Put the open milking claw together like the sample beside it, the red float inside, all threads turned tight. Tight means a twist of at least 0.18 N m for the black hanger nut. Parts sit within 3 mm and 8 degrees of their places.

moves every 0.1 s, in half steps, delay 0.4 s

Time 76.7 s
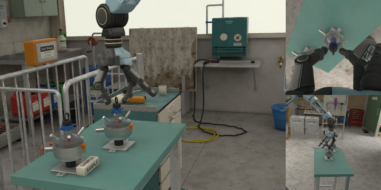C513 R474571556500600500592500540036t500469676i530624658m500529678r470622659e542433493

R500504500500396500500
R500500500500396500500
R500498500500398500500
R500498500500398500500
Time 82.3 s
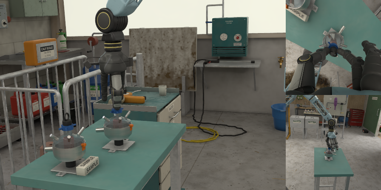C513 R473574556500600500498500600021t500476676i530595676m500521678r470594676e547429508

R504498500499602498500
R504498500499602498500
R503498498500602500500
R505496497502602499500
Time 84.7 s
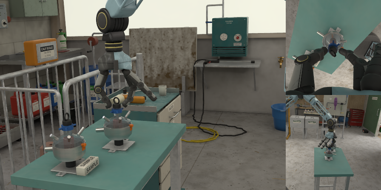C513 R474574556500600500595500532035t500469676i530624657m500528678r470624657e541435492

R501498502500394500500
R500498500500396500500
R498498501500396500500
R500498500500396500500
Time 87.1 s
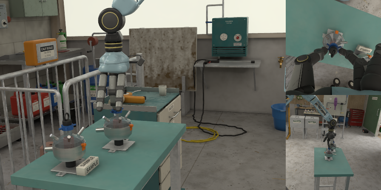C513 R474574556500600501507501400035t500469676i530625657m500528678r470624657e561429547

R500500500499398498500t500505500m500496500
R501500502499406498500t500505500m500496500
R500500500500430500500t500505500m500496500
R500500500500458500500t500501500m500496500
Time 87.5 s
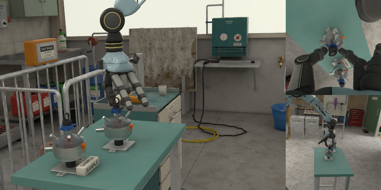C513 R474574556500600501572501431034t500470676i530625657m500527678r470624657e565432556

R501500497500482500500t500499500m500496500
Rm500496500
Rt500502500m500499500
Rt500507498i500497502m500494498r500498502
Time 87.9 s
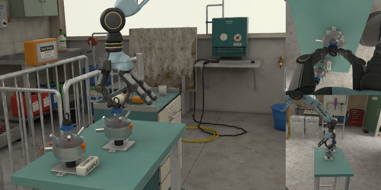C513 R474573556500600500597500476025t500474676i530625657m500522678r470624657e567436563

Rt500512496i500493506m500488495r500494505
R500500500500526500500t500513495i500493506m500484493r500493506
R500500500500564500500t500512496i500492506m500484494r500492506
R499498498500592500500t500512496i500492506r500492506
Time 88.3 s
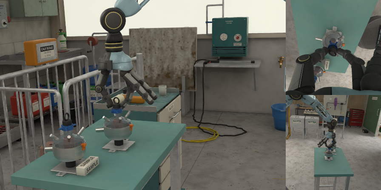C513 R474574556500600500598500478024t500473676i530624658m500520678r470624658e567436563

R499498498500600500500i500492506r500492506
R500498500500602500500i500492505r500492505
R500498500500604500500i500492505r500492505
R500498500500604500500i500492505r500493505
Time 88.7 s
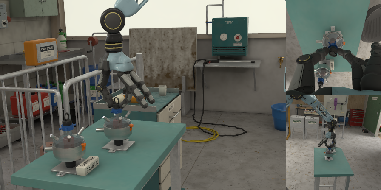C513 R474574556500600500578500437021t500475675i530613666m500520677r470614666e565434559

R498500501500606500500i500492505r500492504
R498498501500606500500r500496502
R500498500500606500500i500497501m500483494r500500499
R500498500500606500500i500499500r500497501
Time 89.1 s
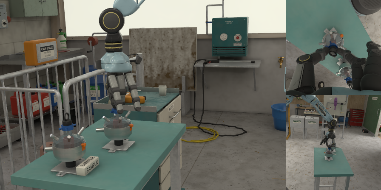C513 R474574556500600500525500403021t500475675i530605672m500520677r470606671e562430550

R500498500502606499500i500499500
R499498503502606499500i500497501r500494503
R499498503500606500500
R501498502500606500500i500497501r500497501
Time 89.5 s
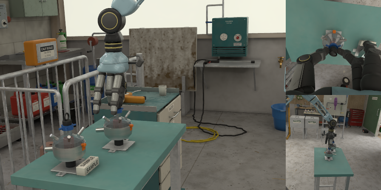C513 R474574556500600499452499412021t500476675i530599675m500520678r470601673e559428540

R501498502500606500500
R501498502502606499500
R501498502500606500500
R501498502500606500500
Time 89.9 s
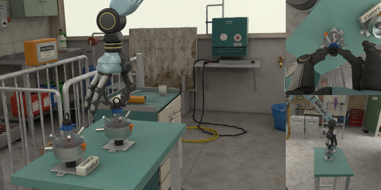C513 R473574556500600499405500468021t500476675i530595676m500520678r470595676e555427531

R501498502500606500500
R501498502500606500500
R501498502500604500500
R503498501500606500500
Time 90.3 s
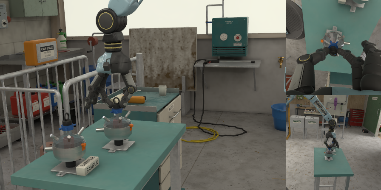C513 R473574556500600499409500541021t500476675i530595676m500520678r470595676e552427522

R503498501502606499500
R503498501502606499500
R503498501500606500500
R503498501500606500500
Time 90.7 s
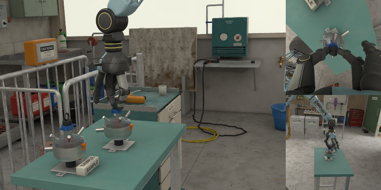C513 R473574556500600499461500592021t500476675i530595676m500520678r470595676e549428513

R502498499500606500500
R502498499500606500500
R502498499500604500500
R502498499500602500500
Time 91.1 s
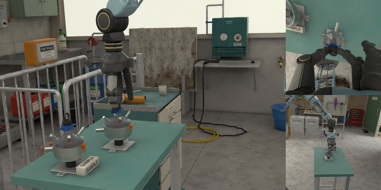C513 R474574556500600500534500594021t500475676i530595676m500519678r470595676e545430503

R502498499500600500500
R502498499500602500500
R502498499500602500500t500508498m500489496
R502498499500602500500t500502499m500497499
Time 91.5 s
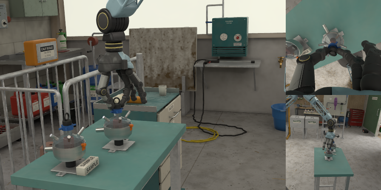C513 R474574556500600500589500546021t500475676i530595676m500520678r470595676e541434494

R502498499500598500500t500499500m500501500
R500500500500580500500
R500500500500556500500t500499500m500501500
R501500502500528500500
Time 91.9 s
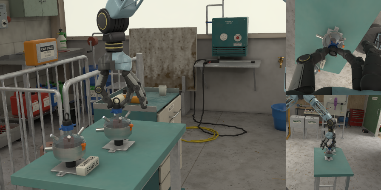C513 R474574556500600500597500477022t500474676i530595676m500520678r470595676e538439485

R500500500500510500500t500496500m500503500
Rt500495500i500512494m500507500r500512494
Rt500497500i500520489r500520489
Rt500499500i500520488m500504500r500520488
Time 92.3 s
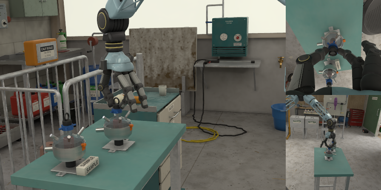C513 R474574556500600500579500438026t500473676i530595676m500522678r470595676e536443480

R500500500500482500500t500501500i500516489m500501500r500516489
R501500502500446500500i500511491r500511491
R501498502500414500500i500507494r500507494
R501498502500402500500i500504496r500504496
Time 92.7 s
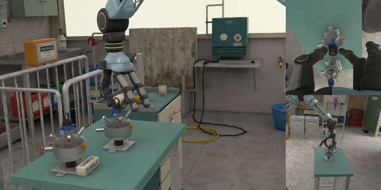C513 R474574556500600500579500438036t500469676i530614665m500528678r470614665e536443480

R500498500500400500500i500503498r500503498
R500500500500400500500e514480536
R498500501500398500500
R498500501500398500500
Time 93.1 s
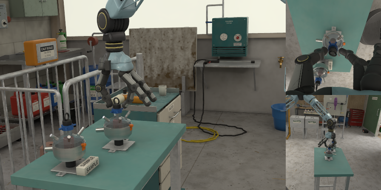C513 R474574556500600500599500483035t500470676i530623658m500528678r470623658e538438486

R498498501500398500500
R501498502500398500500
R500500500500396500500
R498500501500396500500
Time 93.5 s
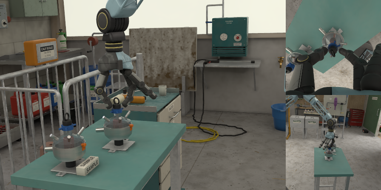C513 R474574556500600500585500552035t500470676i530625657m500528678r470625657e541434494

R498498501500398500500
R500500500500398500500
R499500498500396500500
R500500500500394500500
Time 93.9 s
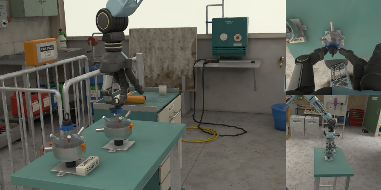C513 R474574556500600500529500596035t500470676i530625657m500528678r470625657e545431503

R500498500498394501500
R500500500498392501500
R500500500500392500500
R499500498500392500500
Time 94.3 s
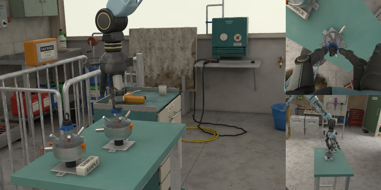C513 R473574556500600500457500590035t500470676i530625657m500528678r470625657e548428512

R499500498500394500500
R502500499500394500500
R502500499500392500500
R502500499500392500500
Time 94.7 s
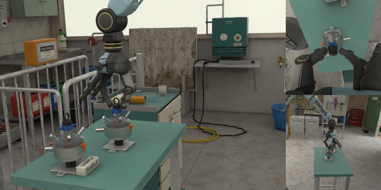C513 R473574556500600500406500535035t500470676i530625657m500528678r470625657e552427522

R500500500500392500500
R500502500500392500500
R500500500500392500500
R502500499500394500500
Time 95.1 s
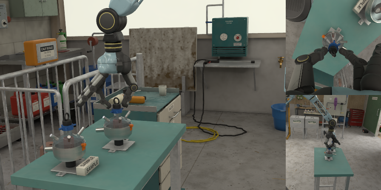C513 R473574556500600500408500461035t500470676i530625657m500528678r470625657e556427531

R502500499500396500500
R502500499500396500500
R503500501500396500500
R503500501500398500500
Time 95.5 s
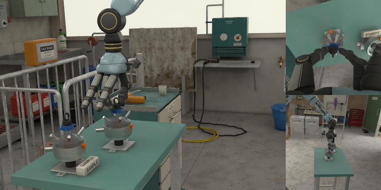C513 R473574556500600500460500408035t500470676i530625657m500528678r470625657e559428540

R500500500500398500500
R500500500502398499500
R500500500500398500500t500503500m500497500
R502500499500398500500t500505500m500495500
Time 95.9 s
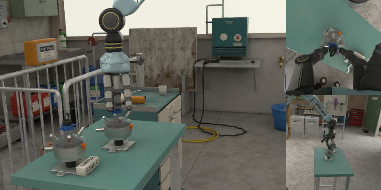C513 R474574556500600500540500408035t500470676i530625657m500528678r470624657e562430550

R500500500500402500500t500505500m500495500
R500500500500426500500t500505500m500495500
R500500500500454500500t500501500m500495500
R500500500500480500500m500495500
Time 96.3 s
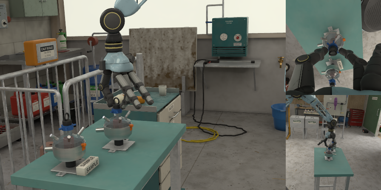C513 R474574556500600500587500450031t500472676i530625657m500526678r470624657e566434559

Rt500504499m500496499
R500500500500500500500t500509497i500497503m500491496r500497502
R500500500t500513496i500493506m500484494r500493506
Rt500513496i500492507m500483493r500491508
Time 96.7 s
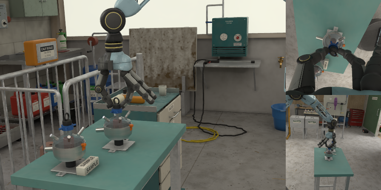C513 R474574556500600500599500486024t500474676i530625657m500521679r470624657e567436564

R502500499500522500500i500492506m500483493r500493506
R502500499500560500500i500492506r500494504
R501500497500590500500i500492506r500495504
R502498499500602500500i500492505r500497502
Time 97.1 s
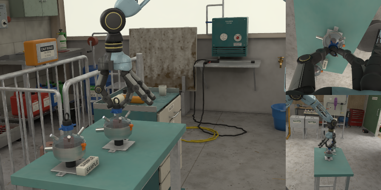C513 R474574556500600500599500486021t500476676i530619662m500521678r470616664e567436564

R500500500500604500500
R500500500500604500500
R500500500500604500500i500494503r500498501
R500498500500604500500i500493504
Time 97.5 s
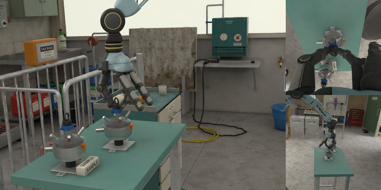C513 R474574556500600500578500438021t500476676i530609669m500520678r470608670e565433557

R500498500500606500500i500493504r500497502
R500500500500606500500i500495502r500497502
R500500500500606500500
R498498501500608500500i500498501m500482493r500499500
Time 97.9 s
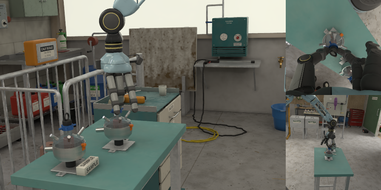C513 R474574556500600500517500401021t500476676i530602673m500521678r470606671e561429547

R498498501500608500500i500498501
R498498501500608500500r500499500
R499498503500606500500r500496502
R499498503500608500500
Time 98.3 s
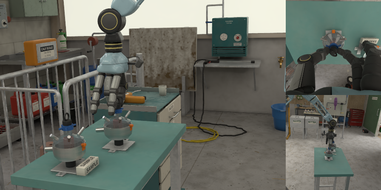C513 R474574556500600500445500417021t500477676i530597675m500521678r470604673e558428538

R499498503500608500500r500496502
R499498503500608500500
R499498503501606502500r500497501
R499498503501606502500
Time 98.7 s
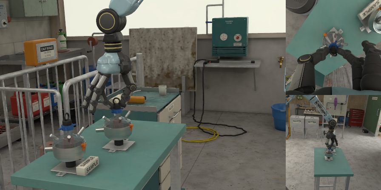C513 R473574556500600500402500478021t500477676i530595676m500521678r470601674e554427529

R501498502500608500500r500497501
R501500502500608500500
R501500502500608500500
R501498502500608500500
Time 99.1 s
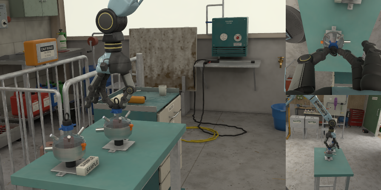C513 R473574556500600500414500551021t500476676i530595676m500521678r470597675e551427520

R501498502500608500500
R501500502500606500500
R501500502502604499500
R501498502502602499500
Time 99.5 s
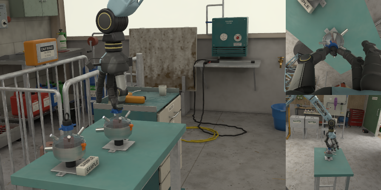C513 R474574556500600499473501596021t500476676i530595676m500520678r470595676e548429511

R503498501500602500500
R503500501500602500500
R503500501500602500500
R503500501500602500500
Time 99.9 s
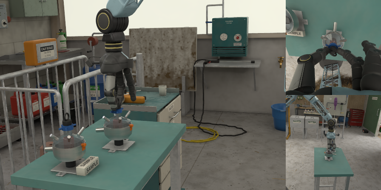C513 R474574556500600500545500589021t500476676i530595676m500520678r470595676e544431501

R503500501500604500500
R503500501500604500500t500511496m500486495r500499500
R503500501499602498500t500505498m500494498
R502498499499600498500t500499500m500500501r500501500
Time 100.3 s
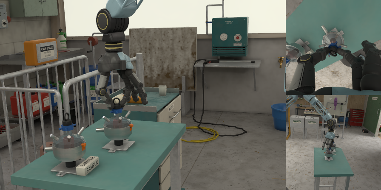C513 R474574556499600500593501538021t500476676i530595676m500520678r470595676e541435492

R501500502500588500500m500501500r500501500
R500500500502566499500t500499500
R502502499500542500500m500500499
Rt500498500m500502499
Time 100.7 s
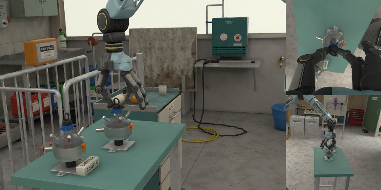C513 R474574556500600499594500467023t500475676i530595676m500521678r470595676e537441484

R503500501500504500500t500494500i500507497m500506500r500507497
Rt500495500i500517491m500506500r500517491
R499500498t500497499i500522486m500504500r500518489
Ri500518487m500501500r500514490
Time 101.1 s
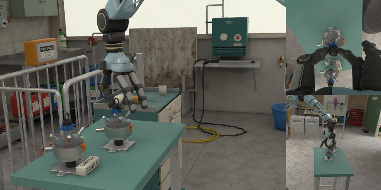C513 R474574556499600500578500437026t500474676i530595676m500523678r470596676e535443480

R500500500i500512491r500512491
R500498500500482500500i500508494r500510492
R500496500500446500500r500507494
R501490502500414500500i500502498
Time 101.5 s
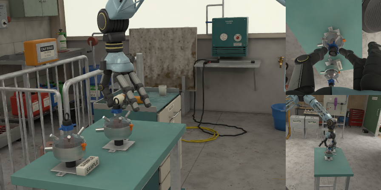C513 R474574556500600500578500437036t500469676i530616664m500528678r470613666e535444479

R501486502500400500500
R500484500500398500500t500502500m500498500r500501499
R499486498500396500500i500502498m500496499r500500501
R498488501500396500500t500500501m500499500r500501500
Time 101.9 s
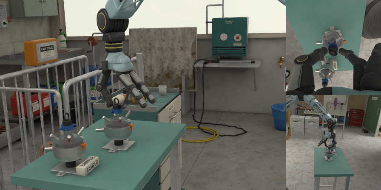C513 R474573556500600500594500466036t500469676i530623659m500528678r470624658e537440483

R498494501500396500500t500500501m500499500
R500498500500396500500t500504499i500501499m500494499r500498501
R500500500500396500500t500501500i500504496m500500501r500500499
R500498500500396500500t500501500m500501501r500501499
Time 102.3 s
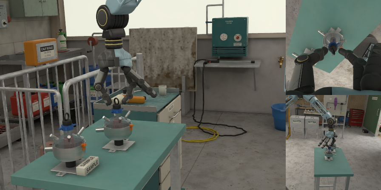C513 R474571556500600500593500537032t500470676i530622660m500526678r470625657e542434492

R498500501500396500500
R498500501500396500500
R500500500500396500500
R500500500500396500500
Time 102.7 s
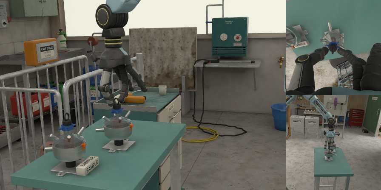C513 R474571556500600500544500590030t500472676i530621660m500525678r470624657e546430501

R500498500500396500500
R500498500500396500500
R500500500500398500500
R500502500500398500500
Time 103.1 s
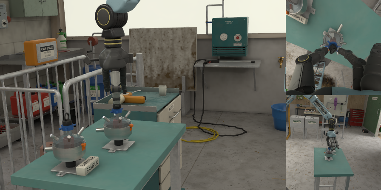C513 R473571556500600500472500596030t500472676i530621660m500525678r470625656e549427510

R499500498499396498500
R500500500499396498500
R500500500500396500500
R500500500498396501500t500503500i500503497m500496500
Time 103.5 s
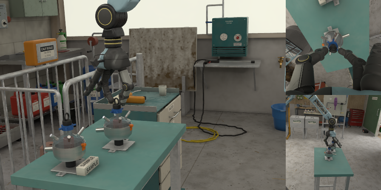C513 R473571556500600501415500553030t500472676i530621660m500525678r470625656e553426519

R502498499500396500500t500505500m500494500
R502500499500408500500t500505500m500494500
R501500497500436500500t500505500m500494500
R500500500500466500500t500505500m500494500
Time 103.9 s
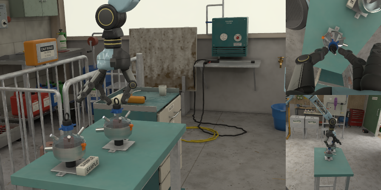C513 R473571556500600500404500472027t500473676i530621660m500524679r470625656e556425528

R500500500500488500500t500505500m500494500
Rt500505500m500494499
Rt500505500m500494499
Rt500505500m500499499
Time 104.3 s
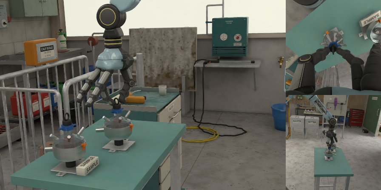C513 R473571556500600500422500438016t500478676i530620661m500517679r470625656e558425533

Rt500505500
R501500502500502500500t500505500
R500500500500532500500t500505500
R500500500500572500500t500502499m500497499
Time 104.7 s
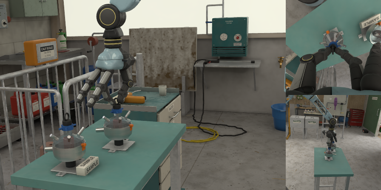C513 R473571556500600500423500437007t500484676i530620661m500514679r470625656e558425534

R500498500500598500500t500508496i500502498m500484494r500496504
R499498498500604500500t500515492i500498501m500473487r500493506
R500498500500604500500t500519490i500495504m500468483r500493506
R500498500500604500500i500494505r500492506
